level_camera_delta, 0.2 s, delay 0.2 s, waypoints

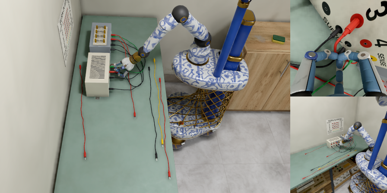R -87 1356 1361, -66 75 1, -35 -33 88, 1, tips 0 -10 133, 5 2 130, -7 7 133. Base. Camera 1397, 6 76 65, 100 -7 0

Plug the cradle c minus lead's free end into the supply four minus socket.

R493500500500502501499t500505497i497499498m507493494 B500500500
